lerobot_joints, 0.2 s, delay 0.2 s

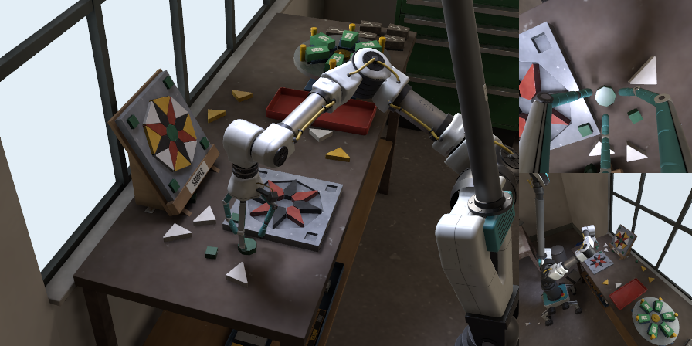R joints 135 5 -101 93 116 -81 33, 605 139 842, 0 0 -100, 63 78 0, 59, tips 0 -36 199, 31 18 199, -31 18 200. Torso joints 126. Base. Camera -59 1149 1974, 42 -67 -61, -85 -52 -1
{"j1.pos": 135.1, "j2.pos": 4.7, "j3.pos": -100.5, "j4.pos": 92.9, "j5.pos": 115.6, "j6.pos": -81.4, "j7.pos": 32.6, "grip.pos": 34, "thumb_x.pos": 0.0, "thumb_y.pos": -36.0, "thumb_z.pos": 199.4, "index_x.pos": 31.3, "index_y.pos": 17.9, "index_z.pos": 199.4, "middle_x.pos": -31.2, "middle_y.pos": 18.3, "middle_z.pos": 199.6, "t1.pos": 126.4, "forward.pos": 0.0, "left.pos": 0.0, "turn_left.pos": 0.0}

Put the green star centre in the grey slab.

{"j1.pos": 134.9, "j2.pos": 4.7, "j3.pos": -100.7, "j4.pos": 93.0, "j5.pos": 115.4, "j6.pos": -81.0, "j7.pos": 32.6, "grip.pos": 34, "thumb_x.pos": 0.0, "thumb_y.pos": -36.1, "thumb_z.pos": 199.4, "index_x.pos": 31.5, "index_y.pos": 18.0, "index_z.pos": 199.4, "middle_x.pos": -31.3, "middle_y.pos": 18.5, "middle_z.pos": 199.6, "t1.pos": 126.4, "forward.pos": 0.0, "left.pos": -0.2, "turn_left.pos": 0.0}
